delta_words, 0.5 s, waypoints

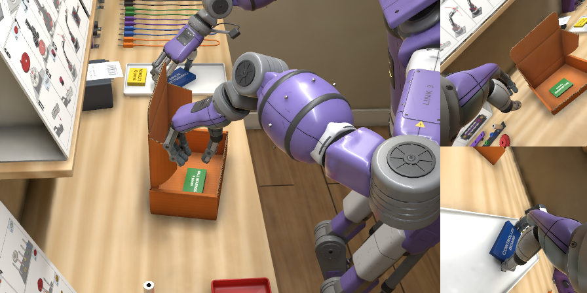R -90 891 1428, -26 95 17, -65 -4 -76, 87, tips 14 -3 124, 21 98 125, 4 99 126, -13 94 122. L -18 707 874, -2 100 1, 96 2 -27, 21, tips 15 -29 125, 21 -64 126, 4 -65 125, -13 -65 121. Base. Camera 909, 2 62 79, 100 -4 0

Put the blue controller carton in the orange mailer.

R up 32 tipaway 0 close 15t502508501i499495501m500499500r500500500 L down 1 open 1t500499500m500500501r500499500 B500500500
